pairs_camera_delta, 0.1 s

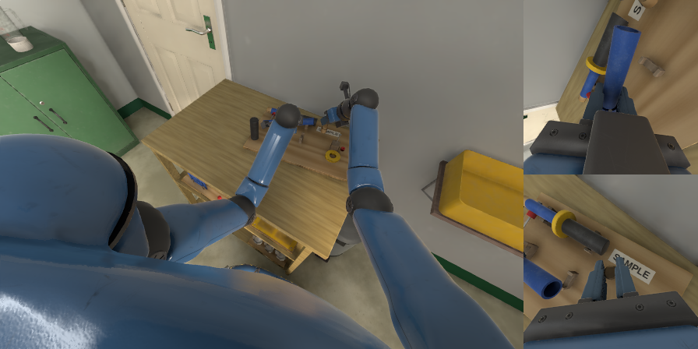R 269 -223 800, -18 -2 98, 95 -25 17, 19. L 120 -214 788, 19 -19 96, 2 98 19, 25. Base. Camera 1437, 0 -55 -83

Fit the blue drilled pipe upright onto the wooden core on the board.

R: position x=-14 y=+19 z=-18 rotation rx=+0.0 ry=-0.6 rz=-0.8 grip=-10 | L: position x=+2 y=-16 z=-29 rotation rx=+2.8 ry=+7.9 rz=-15.4 grip=-13 | base forward=+0 left=+0 turn_left=+0.0
